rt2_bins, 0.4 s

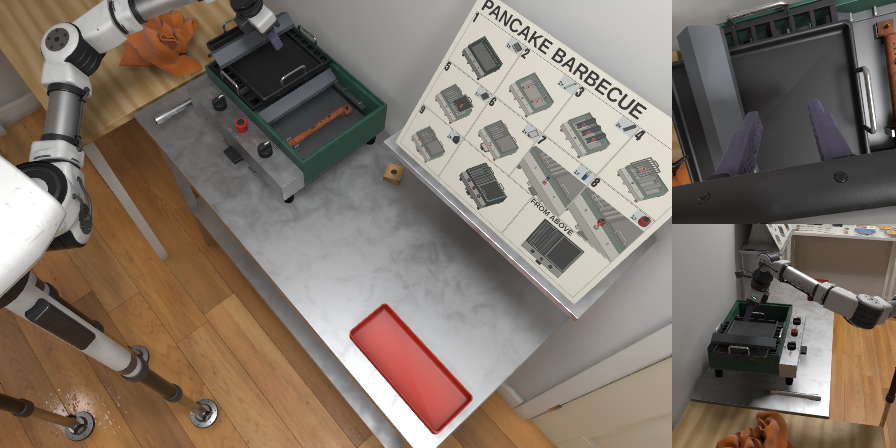R 880 -6 237, 34 -8 -94, -24 -97 -1, 45. Base. Camera 158 -706 1133, 39 27 -88, 58 -82 0

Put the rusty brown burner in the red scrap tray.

0 113 55 136 128 128 128 152 128 128 128
